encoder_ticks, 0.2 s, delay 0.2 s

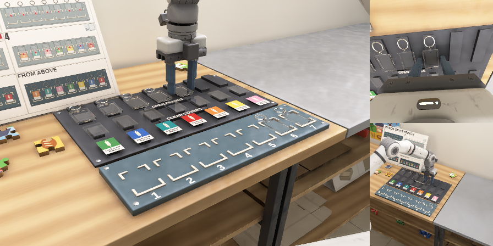R joints -1 58 71 0 51 -20, 730 15 14, 0 0 -100, 36 -93 0, 47. Torso joints 483. Camera 0 197 317, 85 -23 -47, -24 -97 2
2033,2706,2856,2047,2632,1822,47,483

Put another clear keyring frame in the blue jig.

2033,2702,2857,2047,2634,1822,36,483
